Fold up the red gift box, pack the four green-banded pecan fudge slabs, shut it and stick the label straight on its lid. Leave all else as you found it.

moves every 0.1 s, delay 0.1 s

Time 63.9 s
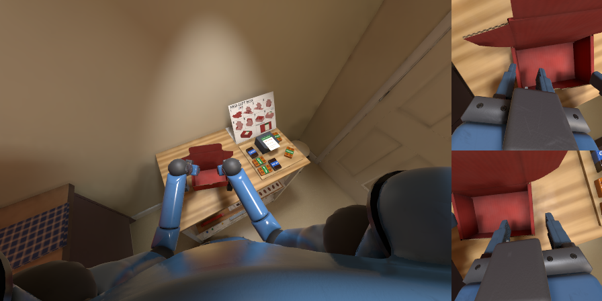C553 R500684352489590543597499525068e548652260 L457684351507590544599500485040e446652250 E490554

B509472567
B509472568
B508474564
B507478555
B506482544
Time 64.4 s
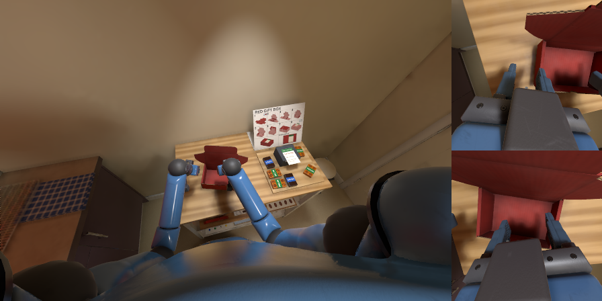C554 R499684352489590543597500525068e546652260 L456684351507590544599500485040e445652249 E491554

B504488529
B501495513
hold
hold
hold
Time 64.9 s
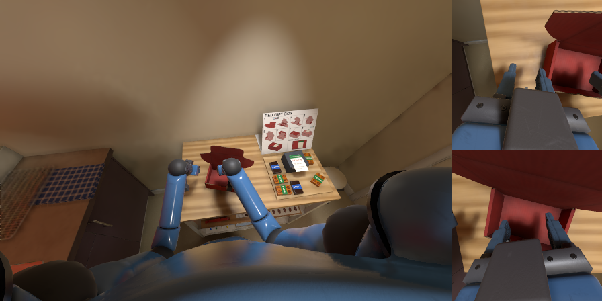C554 R499684352489590543597500525068e547652261 L456684351507590544599500485040e446652248 E491554

hold
hold
R524501500499505501500
R546502499497510501500 L500499500499499498500
R554502498497512501500 L499493499492492490500
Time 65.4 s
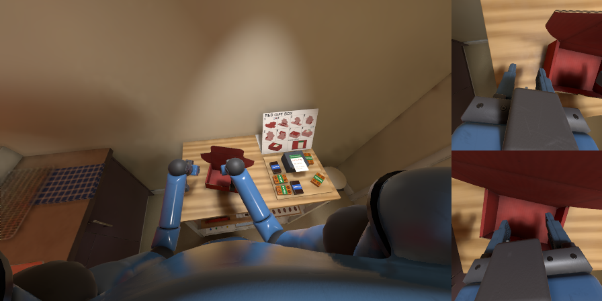C554 R507685351491590542598501520068e549652260 L457684351507590544599499485040e446652248 E491554

R554501499497512500500 L499486498484485481500
R553502499497512500500 L499484500481482477500
R553502500497512501500 L499484503479481477500
R554502500496512501500 L500484505478481478500
R554502499496512500500 L502484506477481479500
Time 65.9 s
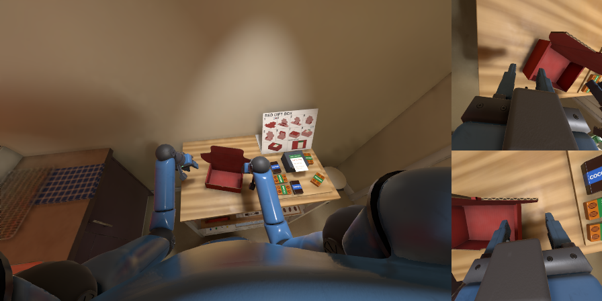C554 R536686351497593538600504498068e552653254 L456677352532593520591464520040e444649262 E491554

R554502499497512500500 L503485507476481480500
R554502498497512500500 L504484508476482481500
R554501498497512500500 L505484510476482482500
R554501499497512500500 L506485513475483482500
R554502499497512500500 L506486515474484482500
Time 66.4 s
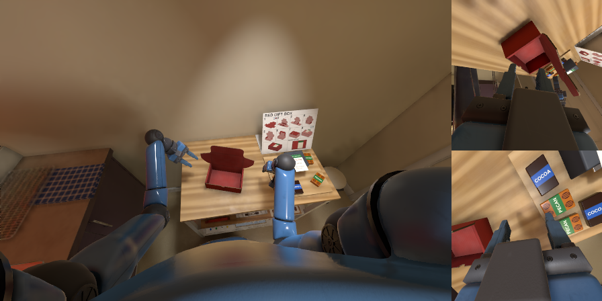C554 R565687351504595532597504476068e551653255 L458669356561579497560456567040e437641280 E491554

R554502500496512500500 L507486517474485482500
R553502499496512500500 L508486519474486483500
R553501499497512500500 L509486520474487484500
R548501499497511500500 L509488519477489485500
R543501499497509500500 L508490518479491487500
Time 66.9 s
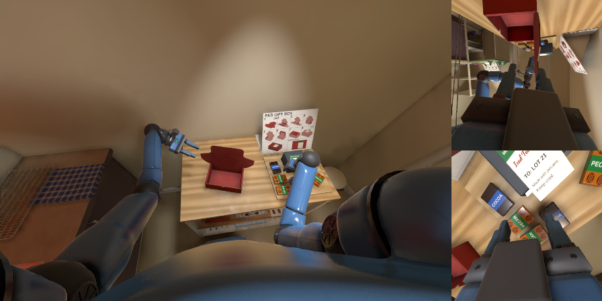C554 R594688350509597525589504455068e556652265 L463661366586549484527484595040e431629297 E491554

R542501499497509500500 L506493515483493490500
R547501499497510500500 L503496508492496494500
R551501498497511501500
R553501498497512501500
R551504498497512500500 L501500499500500501500
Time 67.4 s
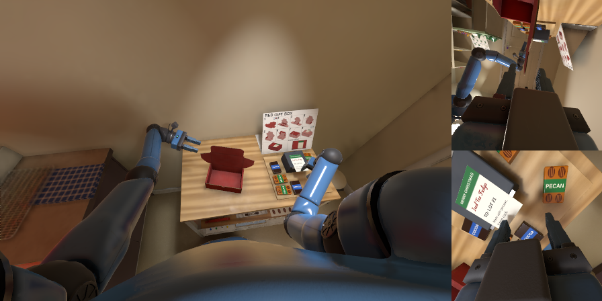C554 R620689350511598517579502439068e566649275 L465658372593534483518500598040e429618306 E491554

R546510498498510500500
R535513499498508500500
R518507500
R504501500
hold
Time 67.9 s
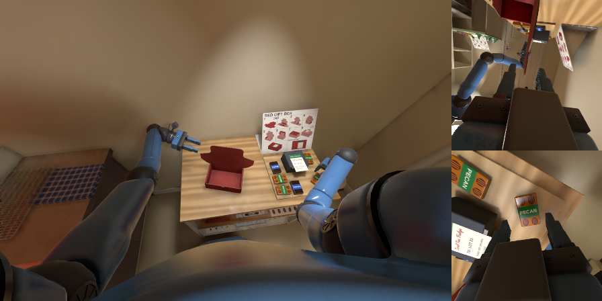C554 R638693349512599512570500428068e577644283 L465659372592534483518500598040e428618306 E491554

hold
hold
hold
L500499500
L499499499
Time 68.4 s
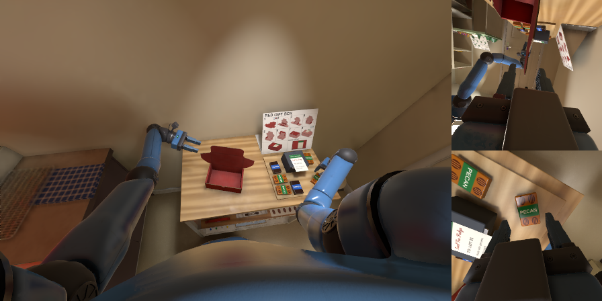C554 R638693349512598512570500428068e577644283 L465659372592534483518500598040e429618306 E491554

hold
hold
hold
R503522500
R506543501
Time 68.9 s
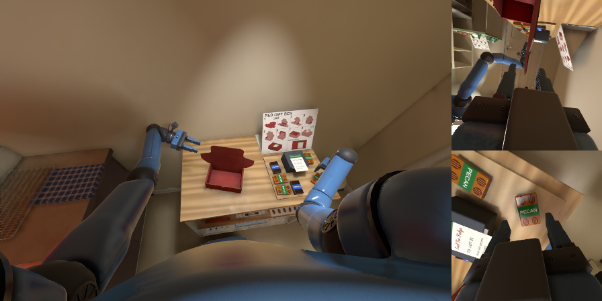C554 R638694350513598512570500428068e577644283 L465658371592534483518500598040e429619306 E491554

R504543501
R502531501
R500517500
hold
hold
